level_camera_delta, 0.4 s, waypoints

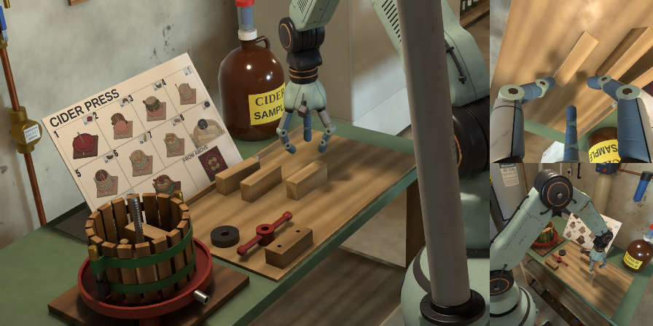R 73 761 1538, 0 100 0, -81 0 58, 56, tips 0 -36 147, 31 18 147, -31 18 146. Base. Camera 865, -4 46 89, 100 8 0

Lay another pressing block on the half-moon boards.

R519517523500511501501t500500500i500500500m500500500 B500500500
